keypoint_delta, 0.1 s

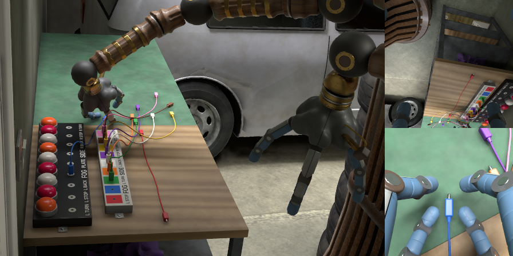R -226 846 1943, 18 71 68, 55 50 -67, 48, tips 0 -34 179, 34 0 179, 0 34 179, -34 0 179. L 286 563 1050, -9 98 19, -35 15 -93, 195, tips 0 110 179, 110 0 179, 0 -110 179, -110 0 179. Base. Camera 885, 4 42 91, 100 -10 0

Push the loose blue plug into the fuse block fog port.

R498506498507504494495493509t500506500i495500500m500495500r504500500 L500500500 B500500500
